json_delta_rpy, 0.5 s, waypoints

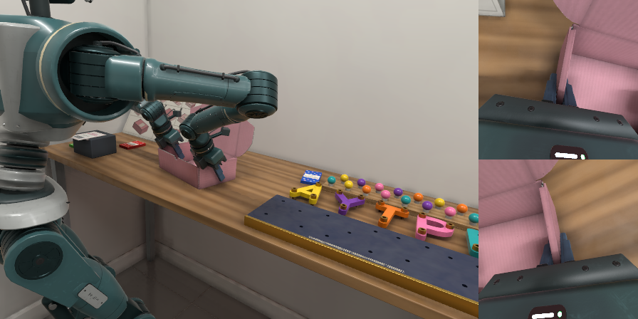R 460 -131 27, 53 -1 -85, -3 -100 -1, 9. L 467 99 35, 53 -1 -85, -3 -100 -1, 9. Base. Camera -203 -842 408, 69 65 -31, 70 -71 7

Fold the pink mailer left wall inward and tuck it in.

{"right": {"position": {"x": -0.1, "y": -1.3, "z": -13.0}, "rotation": {"roll": -0.4, "pitch": -1.0, "yaw": -0.1}, "grip": 0.07}, "left": {"position": {"x": 2.3, "y": 4.3, "z": -17.4}, "rotation": {"roll": -0.5, "pitch": -0.5, "yaw": -0.5}, "grip": 0.06}, "base": {"forward": 0.0, "left": 0.1, "turn_left": 0.0}}
